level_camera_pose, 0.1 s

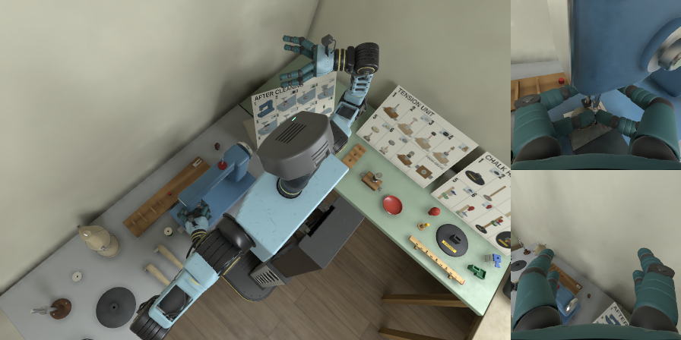R 168 671 626, -95 28 12, 9 -10 99, 112, tips 19 -66 131, 19 66 131, -19 66 131, -19 -66 131. L -115 1199 337, -25 32 91, 93 -17 32, 42, tips 19 34 128, 19 -24 121, -19 -8 108, -19 7 109. Base. Camera 1290, 11 92 38, 99 -12 0
R542668406405528512509490599112t500500500i500500500m500500500r500500500 L471800334475532591593483532042t500500500i500500500m500500500r500500500 B500500500

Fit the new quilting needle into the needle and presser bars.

L471800335474532591593483532042m500501499r500499500
